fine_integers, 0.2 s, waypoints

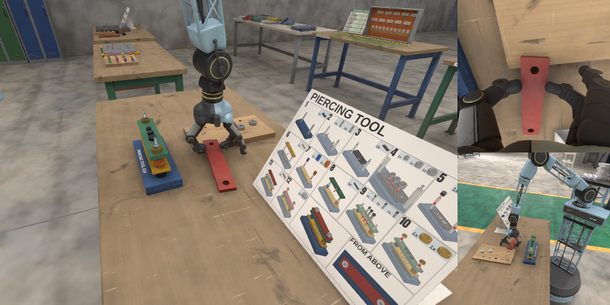R 558 -357 34, 9 3 -100, 38 -93 1, 41, tips 0 -33 159, 30 94 176, 0 31 161, -30 94 176. Base. Camera -144 -483 471, 84 9 -54, 11 -99 1
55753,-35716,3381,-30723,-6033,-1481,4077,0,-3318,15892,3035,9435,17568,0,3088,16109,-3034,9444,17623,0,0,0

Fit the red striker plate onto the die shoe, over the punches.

54562,-36180,3364,-30733,-6033,-1461,4317,0,-3519,15892,3034,9397,17584,0,3190,16086,-3034,9405,17640,-1,0,2
